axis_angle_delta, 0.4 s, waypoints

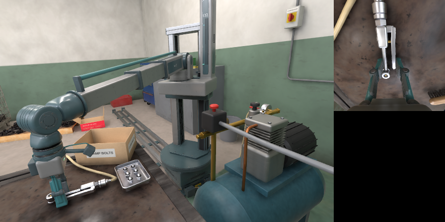R 985 76 21, 1 0 -100, 60 80 0, 31. Base. Camera 1162 543 366, -82 -49 -29, -50 86 -7

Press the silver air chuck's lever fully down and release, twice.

position: 0.0 0.0 -0.1; rotation: 0.24 -0.41 -0.88 0.2; gripper: 1.8
base: 0.0 0.0 0.0
